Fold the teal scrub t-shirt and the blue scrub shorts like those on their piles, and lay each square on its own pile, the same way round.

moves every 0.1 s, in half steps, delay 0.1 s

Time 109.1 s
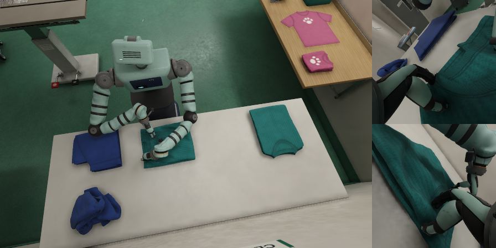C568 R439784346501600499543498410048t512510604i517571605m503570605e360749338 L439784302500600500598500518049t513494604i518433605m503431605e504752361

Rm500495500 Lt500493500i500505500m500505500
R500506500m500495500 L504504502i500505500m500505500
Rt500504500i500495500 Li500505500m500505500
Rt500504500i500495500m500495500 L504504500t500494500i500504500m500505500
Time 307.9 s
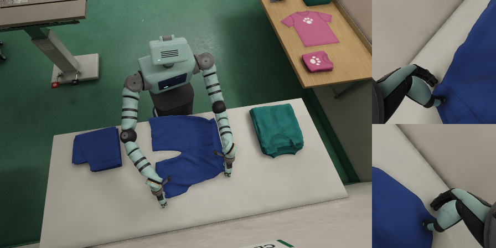C568 R464785241500600502524502403034t513516604i518563605m504563605e416733323 L560785283499600501483498599033t512484604i517438605m503438605e551751378

hold
Rt500498501
Lt501502500
Rt500497501
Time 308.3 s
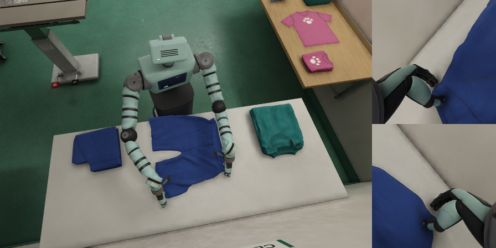C568 R464785241500600502524502403033t513517604i518563605m504563605e417733323 L560785283499600502483498599033t512483604i517438605m503438605e551751378

R500508504t500503500i500495500m500495500 Lt501496500i500504500m500505500
R499508506t500504500 L500504504
R499508506i500495500m500495500 L499504506i500504500m500505500
R499508506t501503500i500495500m500495500 Lt500496500i500504500m500505500
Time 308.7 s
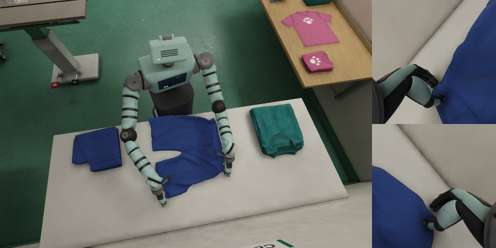C568 R464785242500600502524502403027t512520604i518559605m504559605e416733323 L560785284499600502483498599028t512481604i517441605m503442605e551751378

R497508506t501503500i500495500m500495500 L500504502i500504500m500505500
R497508506i500495500m500495500 L500504504t500497500i500504500m500505500
Rt501502501i500495500m500495500 Lt500496500i500504500m500505500
R499508506i500495500m500495500 L500504504i500504500m500505500
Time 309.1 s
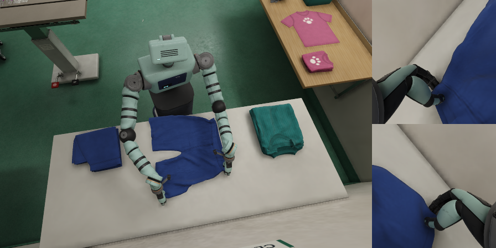C568 R464785242500600502524502403018t512523604i518553605m504553605e415734323 L560785284499600502483498599021t512479604i517446605m503447605e551752379

R499508508t500503501i500495500m500495500 L499504506t501496500i500504500m500505500
R497508508t501503501i500495500m500495500 Lt501495500i500504500m500505500
Rt501503501i500494500m500495500 L500504504i500504500m500505500
R499508506t501504500i500494500m500495500 L500506504t500495500i500505500m500505500
